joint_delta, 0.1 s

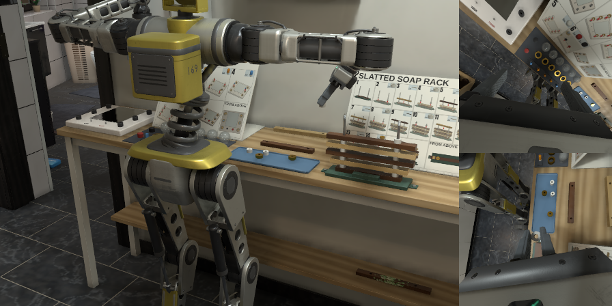R joints 85 95 -91 118 -58 80 -86, 288 -311 231, -14 54 -83, 97 25 1, 19. L joints 109 88 -90 120 -80 105 -117, 320 380 315, 0 0 -100, 48 -88 0, 110. Torso joints 460. Base. Camera -1189 -851 670, 80 47 -36, 50 -87 -4

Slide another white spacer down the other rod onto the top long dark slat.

R495516515419513563424497 B500500500
